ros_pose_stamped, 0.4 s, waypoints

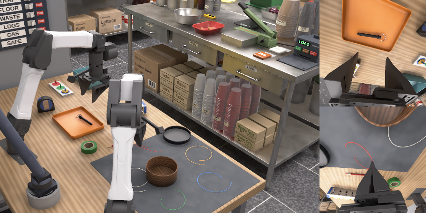R 367 -55 923, -1 9 -100, -98 -19 0, 0. L 397 297 969, -1 3 -100, 3 100 3, 75. Camera -391 -854 1715, 63 59 -50, 70 -72 3
right_pose: {position: {x: 0.3671, y: -0.0551, z: 0.9231}, orientation: {x: -0.769, y: 0.637, z: 0.034, w: 0.031}}
right_gripper: {position: 0.0000}
left_pose: {position: {x: 0.3967, y: 0.2972, z: 0.9695}, orientation: {x: -0.016, y: -1.000, z: -0.017, w: 0.006}}
left_gripper: {position: 0.0750}

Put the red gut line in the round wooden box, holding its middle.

right_pose: {position: {x: 0.3746, y: -0.0546, z: 0.9946}, orientation: {x: -0.769, y: 0.637, z: 0.031, w: 0.049}}
